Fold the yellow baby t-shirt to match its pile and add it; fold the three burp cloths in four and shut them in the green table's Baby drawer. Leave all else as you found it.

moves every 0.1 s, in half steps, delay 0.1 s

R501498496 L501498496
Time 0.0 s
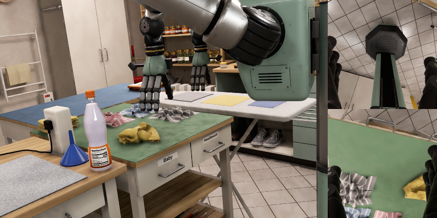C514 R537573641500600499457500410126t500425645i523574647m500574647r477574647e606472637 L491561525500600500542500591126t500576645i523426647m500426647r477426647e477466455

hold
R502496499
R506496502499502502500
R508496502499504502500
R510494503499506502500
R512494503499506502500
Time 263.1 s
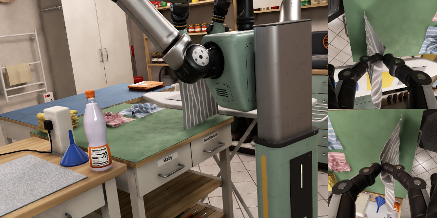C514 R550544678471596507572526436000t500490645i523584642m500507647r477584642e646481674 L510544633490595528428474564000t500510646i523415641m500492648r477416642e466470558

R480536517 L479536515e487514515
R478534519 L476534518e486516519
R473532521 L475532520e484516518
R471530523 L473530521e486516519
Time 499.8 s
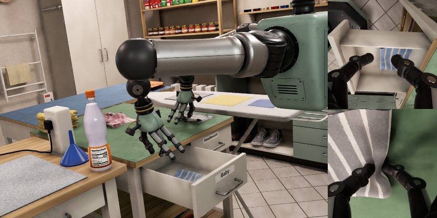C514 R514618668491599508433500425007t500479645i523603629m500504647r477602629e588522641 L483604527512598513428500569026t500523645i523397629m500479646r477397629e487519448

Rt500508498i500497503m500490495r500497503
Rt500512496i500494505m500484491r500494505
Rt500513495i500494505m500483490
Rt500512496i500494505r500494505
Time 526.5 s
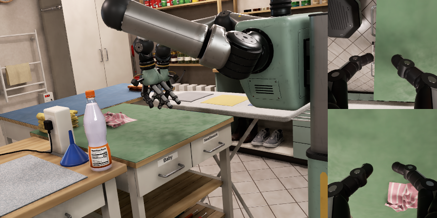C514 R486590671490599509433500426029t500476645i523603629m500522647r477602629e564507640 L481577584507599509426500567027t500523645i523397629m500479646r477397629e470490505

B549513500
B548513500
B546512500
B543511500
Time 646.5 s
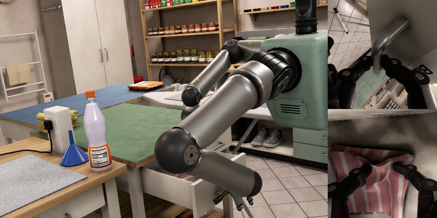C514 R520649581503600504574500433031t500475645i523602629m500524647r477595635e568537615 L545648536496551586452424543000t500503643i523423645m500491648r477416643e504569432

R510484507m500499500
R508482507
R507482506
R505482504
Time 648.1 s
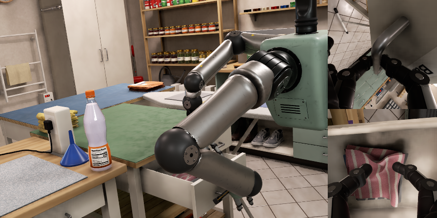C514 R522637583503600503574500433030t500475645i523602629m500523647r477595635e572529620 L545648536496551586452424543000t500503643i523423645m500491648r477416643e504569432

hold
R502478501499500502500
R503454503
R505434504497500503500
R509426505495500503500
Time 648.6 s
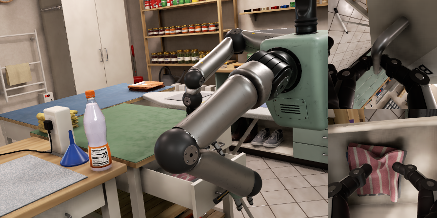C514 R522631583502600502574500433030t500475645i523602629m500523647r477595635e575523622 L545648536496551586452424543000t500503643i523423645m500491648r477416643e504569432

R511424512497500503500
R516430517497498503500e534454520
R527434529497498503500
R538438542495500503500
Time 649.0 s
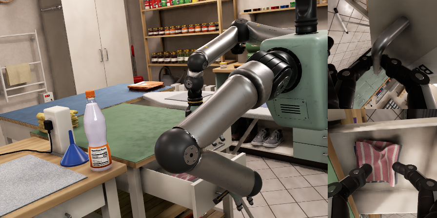C514 R524615586499600499575501434030t500475645i523602629m500523647r477595635e583513628 L545648536496551586452424543000t500503643i523423645m500491648r477416643e504570432

R545444553
R550450556497500503500
R551458554497500503500
R551462554498500501500
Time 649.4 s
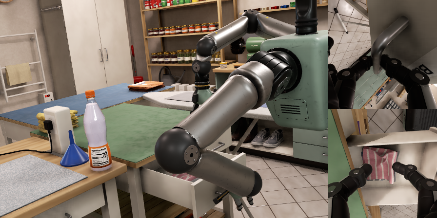C514 R532604596496600497575501434030t500475645i523602629m500523647r477595635e595509636 L545648536496551586452424543000t500503643i523423645m500491648r477416643e504569432

R549466554498500501500e567484534
R550468556498500501500e572484531
R552472559498500501500e573490529
R552476559498500501500e573496527
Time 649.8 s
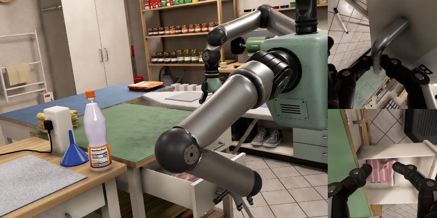C514 R544596610494600495575501434030t500475645i523602629m500523647r477595635e615505646 L545648536496551586452424543000t500503643i523423645m500491648r477416643e504569432

R550480556498500501500e570500524
R546484551498500501500e561500518
R536490540e548492508
R527494529e534484499
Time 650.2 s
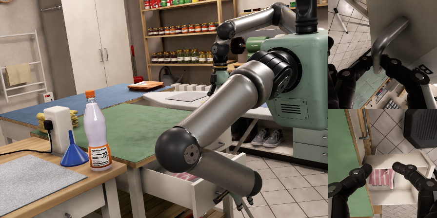C514 R554592622493599492575500434030t500475645i523602629m500523647r477595635e629504650 L545648536496551586452424543000t500503643i523423645m500491648r477416643e504569432

R515496515500500500500e518488497
R505498504e504496499
Re498500499
hold
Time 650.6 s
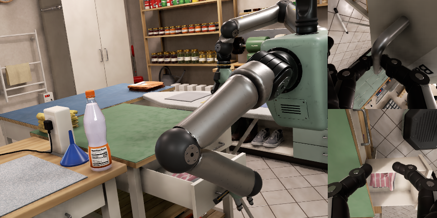C514 R556592625493599492575500434030t500475645i523602629m500523647r477595635e631503650 L545648536496551586452424543000t500503643i523423645m500491648r477416643e504569432

Li500499500r500495497
L494496505499498502500t500500499i500493497m500512493
L488496513t500512501i500486492m500498497r500490493
L480498519499496504500t500520502i500482489m500488499r500487490
L474498524496494505500t500520503i500485491m500487500
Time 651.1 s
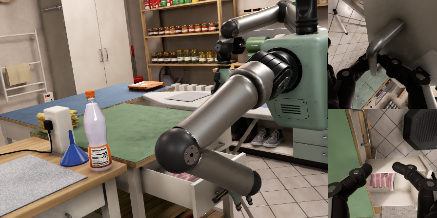C514 R556592625493599492575500434030t500475645i523602629m500523647r477595635e631503650 L544647537495551586452423543000t500504642i523417643m500491647r477412641e503570432

L471498529496494505500t500521503i500489492m500489501
L471496529497494503500t500518502i500492494r500493494
L471498527497494503500t500515502
L471496529496494505500t500512502
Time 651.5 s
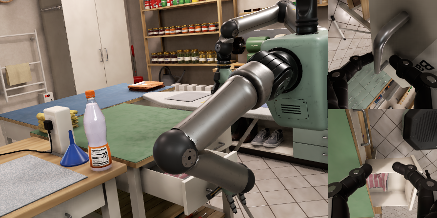C514 R556592625493599492575500434030t500475645i523602629m500523647r477595635e631503650 L537647543490553584452423543027t500523644i523401632m500479647r477406636e501571435

L471498529496494505500
L471498527498492506500r500495496
L471498527498492506500
L473498528497494503500t500504501e486506525
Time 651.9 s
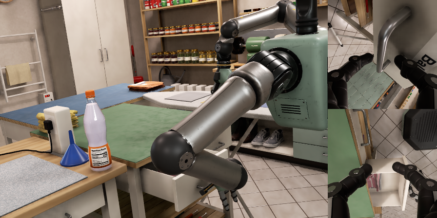C514 R556592625493599492575500434030t500475645i523602629m500523647r477595635e631503650 L531647549483554582453422542033t500528645i523398630m500478647r477405636e500574439

L471498527497494503500t500503501r500496497
L471498527496492505500t500501501r500496497
L473498528494492505500r500496497
L473498528494492505500t500500501r500496496
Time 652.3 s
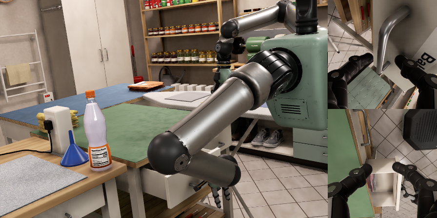C514 R556592625493599492575500434030t500475645i523602629m500523647r477595635e631503650 L524647555477556580453422541032t500528645i523398630m500478647r477401632e497576444

L473500528496492505500t500499501r500497497
L471500527496492505500t500499501
L471500527494492505500t500499501
L473500528494492505500t500500501
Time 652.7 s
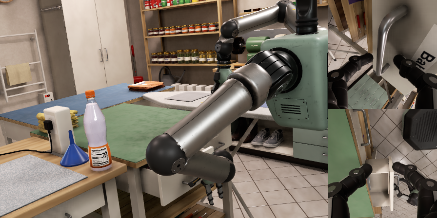C514 R556592625493599492575500434030t500475645i523602629m500523647r477595635e631503650 L518647561472557577454421541030t500526645i523398630m500478647r477398629e496578448

L473498528496492505500t500500501
L473498528496492505500t500501500
L473500528496492505500t500501500
L473500528496492505500e488504534
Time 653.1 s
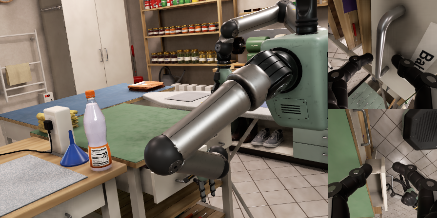C514 R556592625493599492575500434030t500475645i523602629m500523647r477595635e631503650 L511647567464558573454421541027t500523645i523398630m500478647r477398629e494580455

L473498528494492505500
L473498528494492505500t500503500
L474500524496492505500
L477500521496492505500
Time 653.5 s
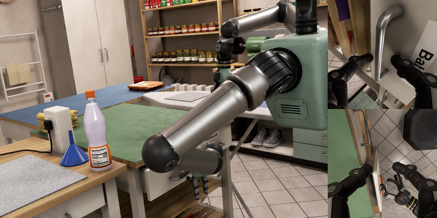C514 R556592625493599492575500434030t500475645i523602629m500523647r477595635e631503650 L505647573457559569455420541026t500522645i523398630m500478647r477398629e492582462

L483498516497494503500t500504501
L488498511499496504500
L494498507499498502500t500505501
hold
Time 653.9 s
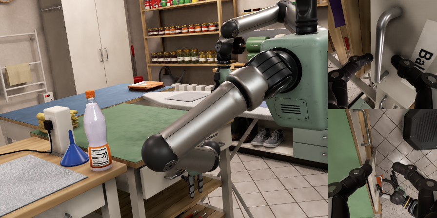C514 R556592625493599492575500434030t500475645i523602629m500523647r477595635e631503650 L501647576453559566456420540027t500523645i523398630m500478647r477398629e492583465

hold
hold
L502498501t500504501
L499498504
L496500507
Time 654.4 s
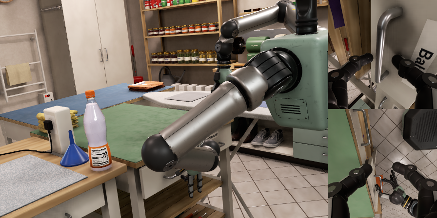C514 R556592625493599492575500434030t500475645i523602629m500523647r477595635e631503650 L501647576453559566455420540028t500524645i523398630m500478647r477398629e492582465

L494500507
L496500505
L496498505
L494498507
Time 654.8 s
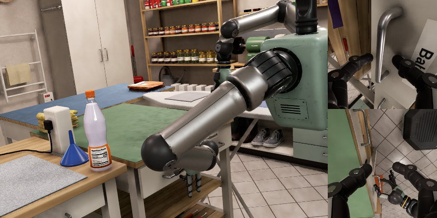C514 R556592625493599492575500434030t500475645i523602629m500523647r477595635e631503650 L499647578453559566455420540028t500524645i523398630m500478647r477398629e492582465

L494498507
L494500507
L496500505
L496500505
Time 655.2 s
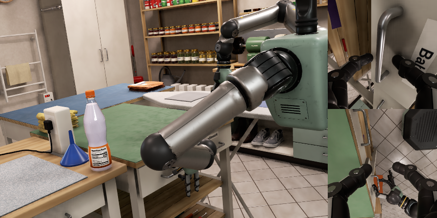C514 R556592625493599492575500434030t500475645i523602629m500523647r477595635e631503650 L498647579453559566455420540028t500524645i523398630m500478647r477398629e491582466

L494498507
L494498507t500502501
L494500507
L494500507
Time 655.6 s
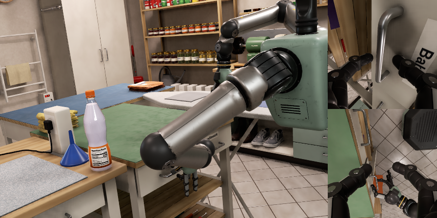C514 R556592625493599492575500434030t500475645i523602629m500523647r477595635e631503650 L496647580453559566455420540029t500524645i523398630m500478647r477398629e491581466

L496500505
L496498505
L494500507t500502501
L502500499
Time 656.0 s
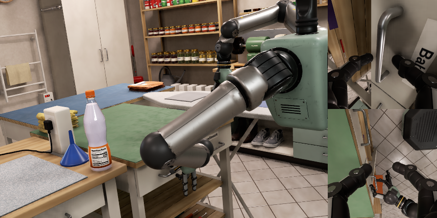C514 R556592625493599492575500434030t500475645i523602629m500523647r477595635e631503650 L496647581453559566455420540028t500523645i523398630m500478647r477398629e491581467

hold
hold
Lt500503501
hold
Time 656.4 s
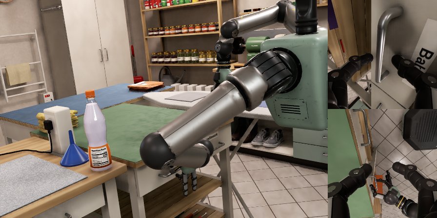C514 R556592625493599492575500434030t500475645i523602629m500523647r477595635e631503650 L496647581453559566455420540028t500524645i523398630m500478647r477398629e491581466

Lt500503501
hold
L504494495
L507490492
L513486485t500501500
L516484482t500499499
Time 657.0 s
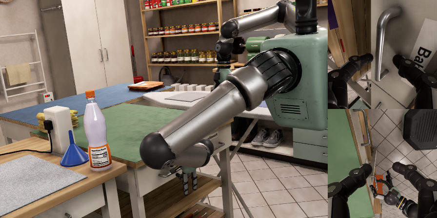C514 R556592625493599492575500434030t500475645i523602629m500523647r477595635e631503650 L496646580453559566455420540030t500526646i523398630m500478647r477398629e491581465

L516484482501502498500t500498499
L513486483
L508488486502500501500
L507492490
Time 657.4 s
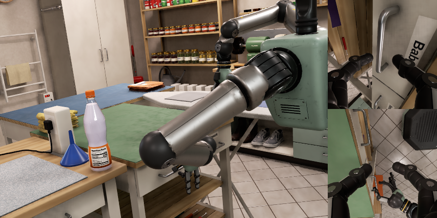C514 R556592625493599492575500434030t500475645i523602629m500523647r477595635e631503650 L499643577454559566455420540029t500524645i523398630m500478647r477398629e491579462

L506494495
hold
hold
hold
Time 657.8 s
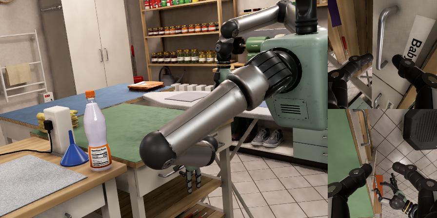C514 R556592625493599492575500434030t500475645i523602629m500523647r477595635e631503650 L500642575454559566455420540028t500524645i523398630m500478647r477397629e491579461

L509500490501502498500t500503500m500497500
L520500481501506496500t500506500m500493500
L529500471502508494500t500510500m500490500
L535500464504510493500t500511500m500488500
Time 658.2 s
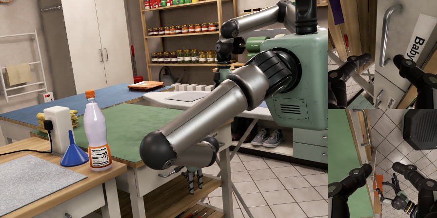C514 R556592625493599492575500434030t500475645i523602629m500523647r477595635e631503650 L502642573457559568455421541035t500527645i523398630m500474647r477398629e492579459

L536500462505510491500t500512500m500488500
L535502464505510491500t500510500m500490500
L537502465503510490500
L538500463502510492500
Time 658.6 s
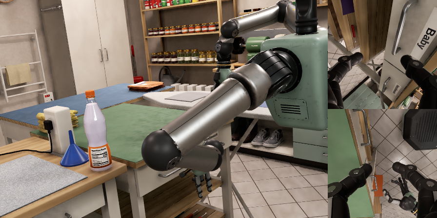C514 R556592625493599492575500434030t500475645i523602629m500523647r477595635e631503650 L510643565466560573452423542060t500539645i523398630m500461647r477398629e494576451

L536500462504510493500
L535500464504510493500
L533502466502510492500
L529500471502508492500
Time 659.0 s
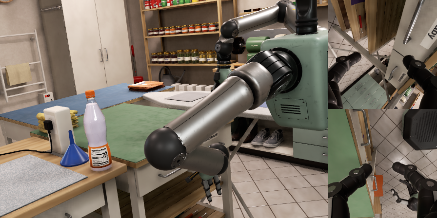C514 R556592625493599492575500434030t500475645i523602629m500523647r477595635e631503650 L519643557477560576451425544064t500541645i523398630m500460647r477397629e497571441

L523500478504506495500
L520500483503504497500
L511500491501504498500
hold
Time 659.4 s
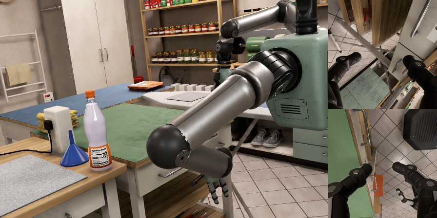C514 R556592625493599492575500434030t500475645i523602629m500523647r477595635e631503650 L523643553481560578450426545064t500541645i523398630m500460647r477397629e499569438

L500498500500500500500
L502498501
hold
hold
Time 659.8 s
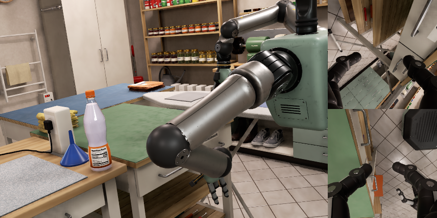C514 R556592625493599492575500434030t500475645i523602629m500523647r477595635e631503650 L523643553481560578450426545064t500541645i523398630m500460647r477397629e499569438

hold
hold
hold
hold
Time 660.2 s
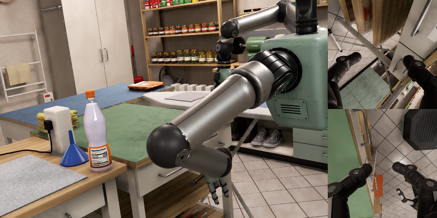C514 R556592625493599492575500434030t500475645i523602629m500523647r477595635e631503650 L523643553481560578450426545064t500541645i523398630m500460647r477397629e499569438

done
